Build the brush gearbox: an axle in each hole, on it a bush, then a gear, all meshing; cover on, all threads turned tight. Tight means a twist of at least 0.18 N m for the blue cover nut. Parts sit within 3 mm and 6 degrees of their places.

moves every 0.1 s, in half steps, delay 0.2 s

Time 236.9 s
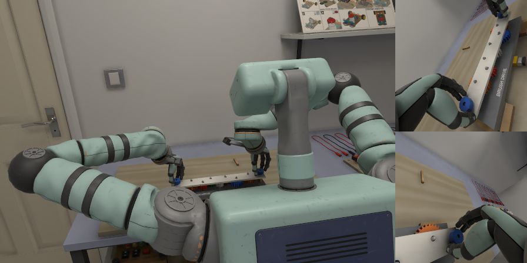C520 R544610450500600500570500571033t513517604i520562605m505562605e597539433 L473610442500600500463500407033t513484604i520438605m505438605e411557370

R503496496500502500500t500506500i500495500m500495500 Lt500495500i500505500m500505500
R505496495m500490500 L502496500500502500500t500490500i500510500m500510500
R505496495500504500500i500495500m500495500 L502496500500504500500t500495500i500502500m500502500
Rt500504500i500495500m500495500 Lt500502500i500501500m500501500
R502498498500504500500t500501500i500499500m501500500 L502496498500502500500i500503500m500503500
R502498500500506500500t500506498i500497499m500497499 L502498498500506500500t500493499i499505499m500504499
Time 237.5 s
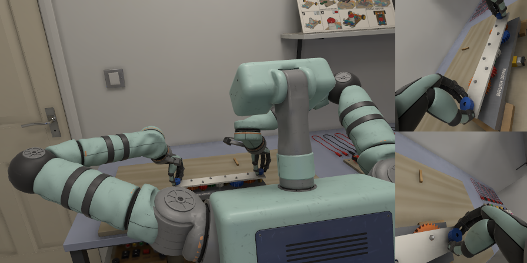C520 R545610450500600500571500570022t513522605i520557605m505555605e597539433 L473610442500600500461500408023t513479604i520443605m505443605e411557370

R502498498500518500500t501514496i499494498m500494498 L502498498500520500500t501484497i499508498m500507498
R502496498500532500500t502521493i499491497m499491496 L502496498500532500500t501481495i499508497m500507497
R502496498500542500500t503520493 L502496498500542500500i499508498
R502496498502548500500t505521493i499490497m500490496 L502496498502548500500t500482494i499509497m500507497
R502496498502548500500m500490496 L504496499502548500500t499485495m500505498
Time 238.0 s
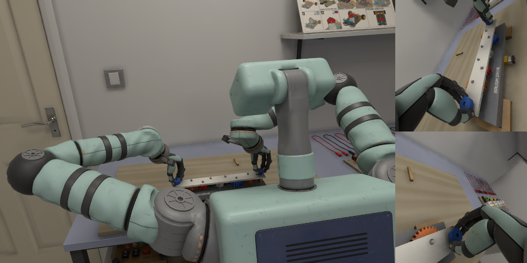C520 R545610450500600500583500556017t510524604i520554605m505553605e595539433 L473610442500600500445500416019t514477604i520446605m505447604e411557369

R504496499500548500500t509520494 L505496497500548500500t498487496i499509497
R503496496500548500500t511520493m499489495 L505496497500550500500t496485495
R503496496500546500500 L505496495500546500500t496483494i499511497m500505498
R503496496500530500500t514521493 L505496495500530500500t495482494
Lt493482494
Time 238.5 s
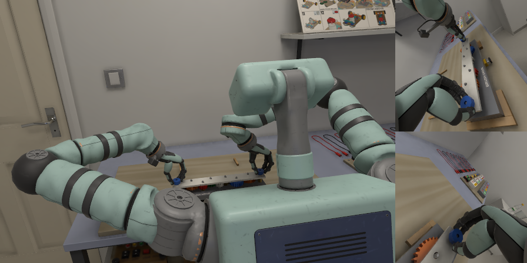C520 R545610450500600500599500514016t506525603i521552604m506554605e590542434 L473610442501600500414501448017t518476604i520445605m505449604e411559372

R505496495 Li499512496m500503499
Rt515520493i497493498m499488495
Lt491482494
hold
R505498497500502502500 L503496495500504502500
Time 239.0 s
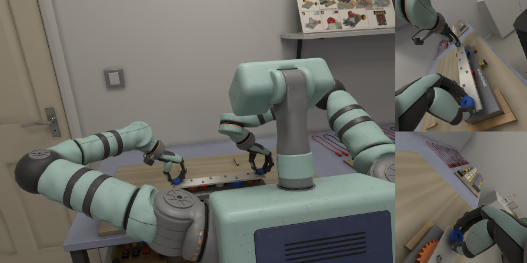C520 R545610450500600500600500506016t508525604i521552605m505554605e589543435 L473610442501600500410501456017t519476604i520445605m505450604e411560373

R505498497500512502500t514521492i497491497 L503496495500512502500t490481493
R504496499500522500500e498516508 L506496493500522502500
R504496501500526500500m500492496 L506496493500528502500
R504498501500526500500 L505496495500528500500t490483493e508500522
R504496499502516500500 L506496493500518500500
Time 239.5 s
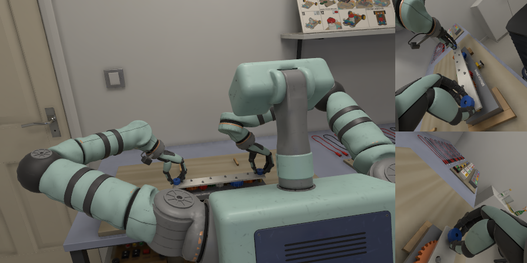C520 R545610450500600500600500495016t511524604i520554605m505552604e589544435 L473610443500600500406501465017t517476604i520444605m504449604e411560375

R504496499 L506496493
Lt489483494
R504496499500502500500
hold
R503496496500500500500 L503496496500500500500
hold
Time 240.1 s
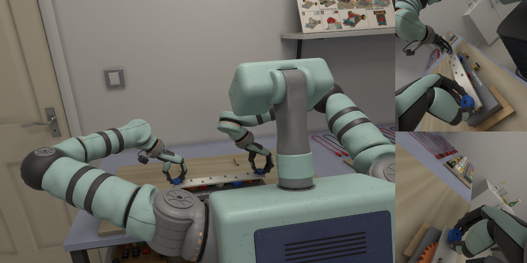C520 R545610450500600500599500486016t510524604i520554605m506552604e589546436 L473610443501600501403501474017t517476604i521444605m504450604e412560377

hold
Lt492481493i498515496m501504499
Lt500484495i497516496m501504499
Lt502485495i497516495
Lt511487496i497514496m500507497
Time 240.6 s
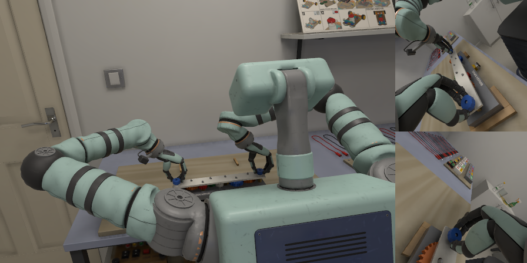C520 R544610450500600500599500487016t510525604i520554605m506552604e589546436 L473610443501600501404502473010t504470602i521445605m505451604e412560376

Rt511520493m499492497 Lt511487496i498515496
R504498499t507509498i499495499m499496499 Lt510490498i498512497m499504498
Rt500499500i500501500m501500500 Lt508502501i499504498m500495500
Rm501501500 Lt506513503i500495499m500487502
Rt501499500i500502500m500502500 Lt506516503i500493499m500485502
Rt502499500i500502500m500502500 Lt508517502i499492499m500487501
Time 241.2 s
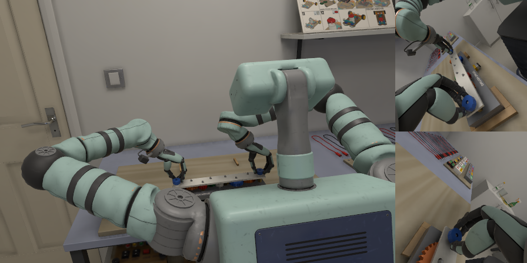C520 R545610450500600500599500487017t509523604i520554605m505552604e589546436 L473610443502600501403502474006t504467602i521445606m505453603e412560377

Rt502497500i500504500m500503500 Lt509512501i499495500m500495500
Rt503493500i500506500m500507500 Lt504504500i499498500
Rt503495500 Lt501499500
Li500501500
Rm500502501
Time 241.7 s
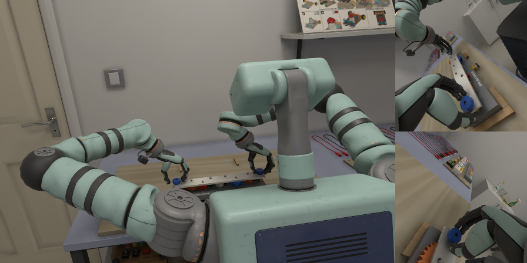C520 R545610449500600500599500486026t510519604i520559605m506557604e589546436 L473610442501600501403501474036t514486604i520437605m505437605e412560376

hold
hold
R502478498t500497501i500504500m500504500 L503478496500502502500t499503500i500497500m500497500
R504458501 L503458495
R509440498500490502500 L500440492500490502500i500497500m500497500
R516428491500478502500 L492428490500478500500t500502500
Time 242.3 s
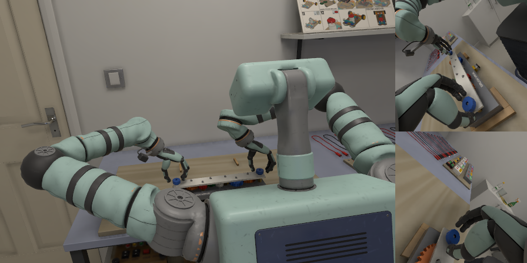C520 R545607450500600500599500486036t512515604i520564605m506563605e589545435 L473607442500600500403500475036t513485604i520437605m505436605e412559377

R528428485502470500500 L479428481500470500500
R538436484502466498500 L468434475500466500500
R549444482500466500500 L461442471500464500500
R554452479498466500500 L457452471500466500500
R547462481500472498500 L463460474500472500500
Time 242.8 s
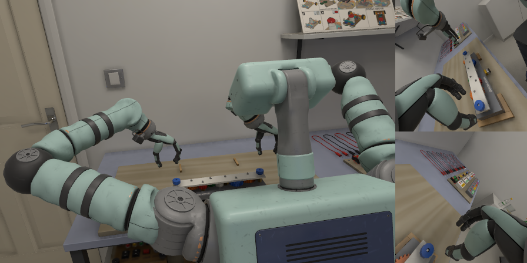C520 R551590447500600501599500511039t512513605i520566605m506565605e595530427 L467590438500600501412500452040t513487604i520435605m505434605e411556367

R536470485500480498500 L470470479498478502500
R520482492498488500500 L484484488
L497492495500498500500
R502498500500500500500
R502498498
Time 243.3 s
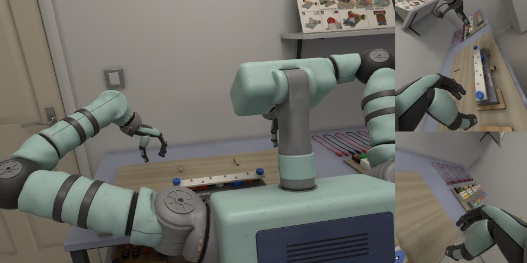C520 R561582444500600500595500530039t512513605i520566605m506565605e608523419 L459583433500600500424500435040t513487604i520435605m505434605e410556356

hold
hold
hold
hold
hold
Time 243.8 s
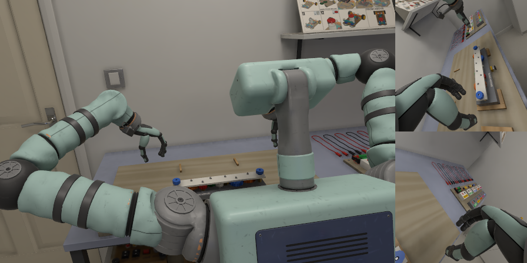C520 R561583444500600500595500530039t512513605i520566605m506565605e608523419 L459583433500600500424500436040t513487604i520435605m505434605e410556355

hold
hold
hold
hold
hold
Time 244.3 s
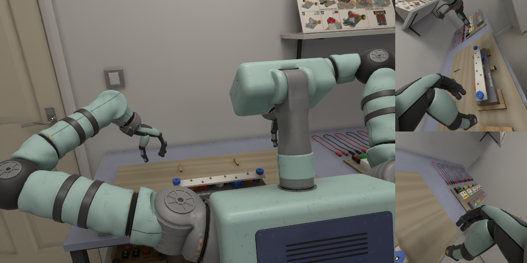C520 R561583444500600500595500530039t512513605i520566605m506565605e608523419 L459583433500600500424500436040t513487604i520435605m505434605e410556355

hold
hold
hold
hold
hold
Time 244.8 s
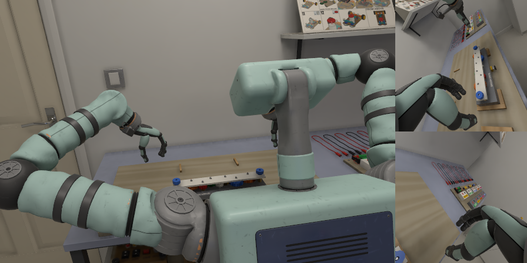C520 R561583444500600500595500530039t512513605i520566605m506565605e608523419 L459583433500600500424500436040t513487604i520435605m505434605e410556355

done
